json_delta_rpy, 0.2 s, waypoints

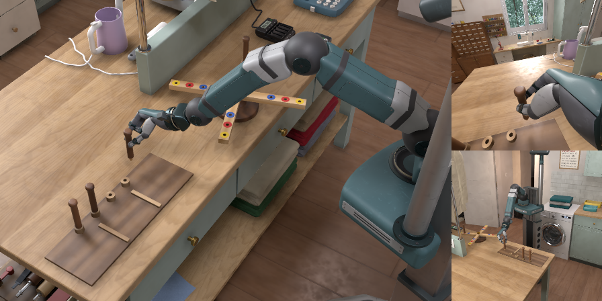R 686 429 134, 17 73 -67, 97 -22 0, 5, tips 15 32 124, 16 59 125, 7 45 63. Camera -441 1053 1358, 53 -46 -71, -65 -76 1

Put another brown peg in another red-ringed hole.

{"arm": {"position": {"x": 23.0, "y": -53.6, "z": 3.2}, "rotation": {"roll": 0.0, "pitch": 0.0, "yaw": -4.5}, "grip": 0.00, "thumb": {"thumb_x": 2.0, "thumb_y": 19.1, "thumb_z": -6.5}, "index": {"index_x": 3.1, "index_y": -18.0, "index_z": -7.0}, "middle": {"middle_x": 0.0, "middle_y": 0.1, "middle_z": 0.0}}}
